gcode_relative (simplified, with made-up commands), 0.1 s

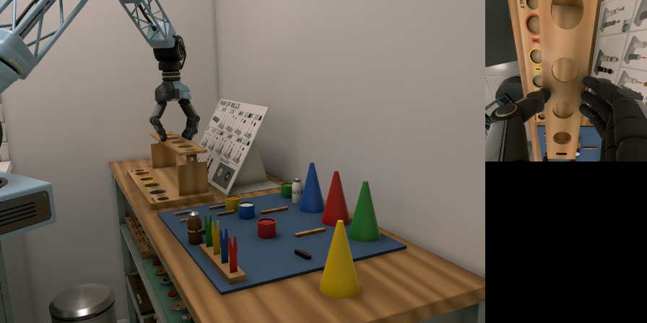R 793 179 178, 0 0 -100, 85 -52 0, 56, tips 0 -41 176, 30 38 178, 0 38 178, -30 39 178. Base. Camera -261 -901 411, 78 59 -22, 60 -80 -4

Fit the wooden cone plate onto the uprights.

G91 G1 X0.0 Y0.0 Z-0.6 A0.0 B0.0 C0.0 S41.4
